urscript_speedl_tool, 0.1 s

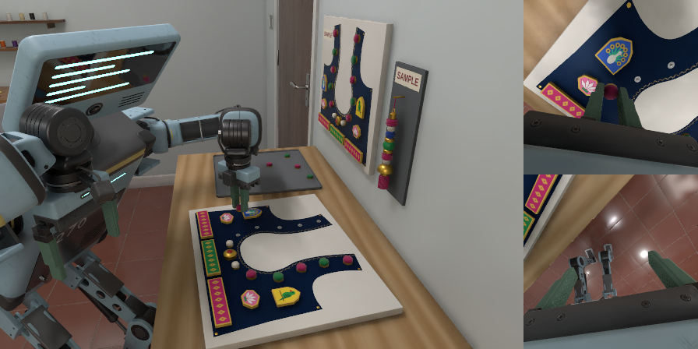R -294 372 501, 0 100 0, -36 0 -93, 110. L -67 512 879, 0 100 0, 75 0 -66, 22. Base. Camera 590, -1 43 90, 100 1 0

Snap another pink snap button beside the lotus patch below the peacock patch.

speedl(in_tool([0.000, 0.000, 0.000, 0.00, 0.00, 0.00]), a=5) # right
rq_move(0) # right
speedl(in_tool([-0.129, 0.097, -0.002, 0.00, 0.00, 0.00]), a=5) # left
rq_move(255) # left
set_base([0.000, 0.000, 0.00])
